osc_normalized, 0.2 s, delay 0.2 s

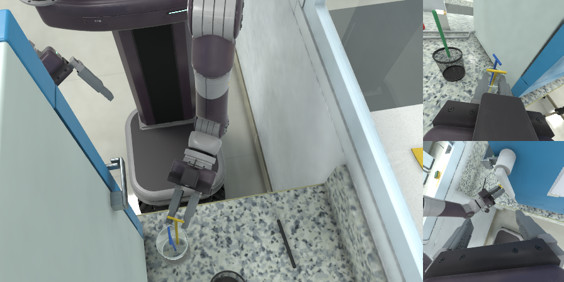R 361 -129 342, 40 55 -73, 49 -80 -33, 94. L 524 1 125, 81 -47 -34, -50 -87 1, 24. Camera 761 32 964, -44 8 -89, 17 98 0

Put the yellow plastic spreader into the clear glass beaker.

[0.000, 0.000, 0.000, 0.000, 0.000, 0.000, -1.00, -0.092, 0.065, 0.054, 0.048, 0.087, 0.000, 0.49]
